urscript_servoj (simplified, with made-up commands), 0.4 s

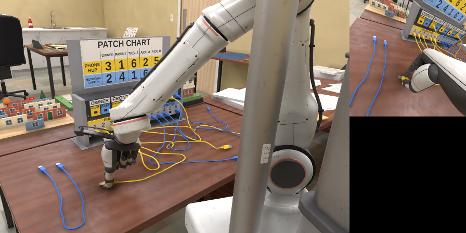R joints -65 2 136 -73 41 114, 346 381 27, 1 19 -98, 100 -9 -1, 0, tips 20 47 177, 24 76 178, 9 62 96, -14 57 86, -30 57 78. Torso joints 369. Base. Camera -389 388 508, 90 -26 -36, -27 -96 2
servoj([-1.1368, 0.0353, 2.3769, -1.2663, 0.7102, 1.9911])
rq_move(255)
set_thumb([0.020, 0.047, 0.177])
set_index([0.024, 0.076, 0.178])
set_middle([0.009, 0.062, 0.096])
set_ring([-0.014, 0.057, 0.086])
set_little([-0.030, 0.057, 0.078])
set_torso([0.369])
set_base([0.000, 0.000, 0.0000])

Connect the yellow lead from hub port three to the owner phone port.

servoj([-1.1390, 0.0106, 2.3706, -1.2437, 0.7314, 1.9475])
set_thumb([0.023, 0.068, 0.171])
set_index([0.026, 0.057, 0.170])
set_middle([0.009, 0.062, 0.090])
set_ring([-0.015, 0.059, 0.080])
set_little([-0.030, 0.059, 0.072])
set_base([0.000, 0.000, 0.0003])
